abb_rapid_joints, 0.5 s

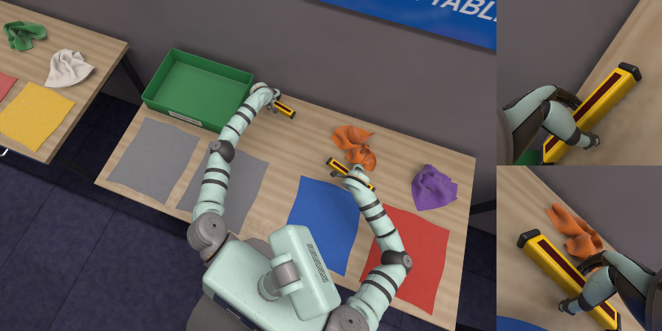R joints 76 35 -53 89 66 -101 98, 636 -79 19, 0 0 -100, 100 -10 0, 58, tips 13 4 105, 18 74 105, 3 75 105. L joints 75 46 -33 39 77 -66 18, 753 377 20, 0 0 -100, -100 3 0, 58, tips 13 -4 105, 18 -74 106, 3 -74 105. Torso joints 154. Base. Camera 100 79 1122, 28 19 -94, 56 -83 0
T_ROB_R: MoveAbsJ [75.6,35.2,-53.4,88.6,65.9,-101.2,98.0], vmax, fine, tool0;
T_ROB_R: g_MoveTo 58.1;
T_ROB_R: Set_thumb [12.7,3.9,104.6];
T_ROB_R: Set_index [17.8,74.4,104.9];
T_ROB_R: Set_middle [3.4,74.8,105.1];
T_ROB_L: MoveAbsJ [75.4,45.6,-32.6,39.2,76.6,-66.3,17.5], vmax, fine, tool0;
T_ROB_L: g_MoveTo 57.6;
T_ROB_L: Set_thumb [12.7,-4.2,104.7];
T_ROB_L: Set_index [17.7,-74.2,105.6];
T_ROB_L: Set_middle [3.5,-74.5,105.3];
Set_torso [153.8];
Set_base [0.0,0.0,0.0];

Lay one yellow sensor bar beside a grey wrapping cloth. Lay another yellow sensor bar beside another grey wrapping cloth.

T_ROB_R: g_MoveTo 44.7;
T_ROB_R: Set_thumb [12.8,10.4,104.6];
T_ROB_R: Set_index [17.7,64.9,104.9];
T_ROB_R: Set_middle [3.4,67.1,105.2];
T_ROB_L: MoveAbsJ [75.4,45.6,-32.6,39.1,76.6,-66.3,17.5], vmax, fine, tool0;
T_ROB_L: g_MoveTo 46.4;
T_ROB_L: Set_thumb [12.8,-9.9,104.7];
T_ROB_L: Set_index [17.7,-68.0,105.6];
T_ROB_L: Set_middle [3.5,-66.7,105.3];
Set_base [0.1,0.0,0.0];
